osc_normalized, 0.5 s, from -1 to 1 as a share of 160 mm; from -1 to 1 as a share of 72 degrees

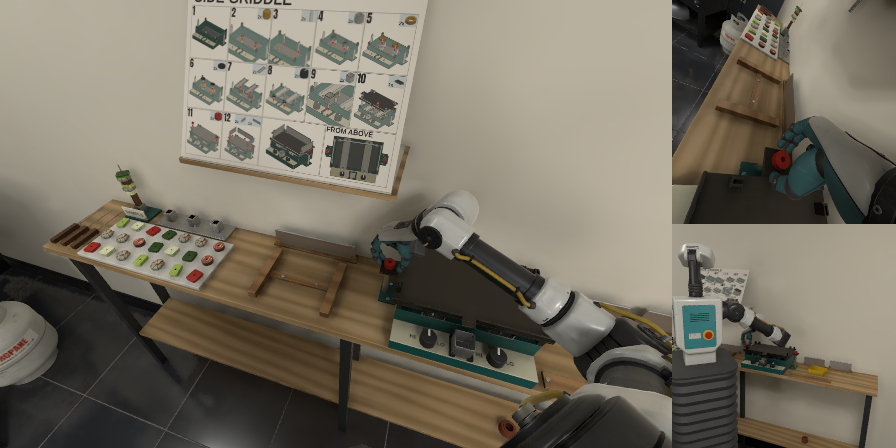R 441 -392 118, -1 -1 -100, 91 41 -2, 37, tips 15 21 124, 24 73 125, 6 72 125, -10 40 66, -22 39 60. Base. Head -28 40. Camera 72 -46 662, 67 -36 -65, -47 -88 0

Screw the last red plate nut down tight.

[0.014, 0.021, 0.006, 0.008, -0.003, 0.086, 0.23, 0.000, 0.000, 0.000, 0.000, 0.000, 0.000, 0.000, 0.000, 0.000, 0.000, 0.000, 0.000, 0.000, 0.000, 0.000, 0.000, 0.000, 0.000, 0.000, 0.000]
